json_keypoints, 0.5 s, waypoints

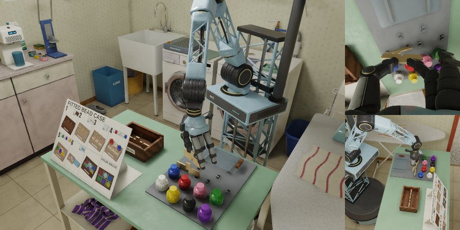R 550 298 958, 0 5 -100, -6 100 5, 19, tips 0 -22 175, 30 98 175, 0 20 178, -30 98 176. Camera 1099 1035 1670, -45 -74 -51, -86 51 1
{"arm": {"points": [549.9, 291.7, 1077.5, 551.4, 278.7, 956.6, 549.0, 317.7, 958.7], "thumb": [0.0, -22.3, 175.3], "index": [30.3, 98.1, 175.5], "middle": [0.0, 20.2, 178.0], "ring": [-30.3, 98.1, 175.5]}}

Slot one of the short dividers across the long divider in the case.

{"arm": {"points": [619.5, 113.9, 1088.1, 616.8, 107.8, 967.6, 627.4, 130.1, 968.8], "thumb": [0.0, -16.8, 173.5], "index": [30.3, 97.9, 175.6], "middle": [0.0, 10.2, 174.6], "ring": [-30.3, 97.9, 175.6]}}
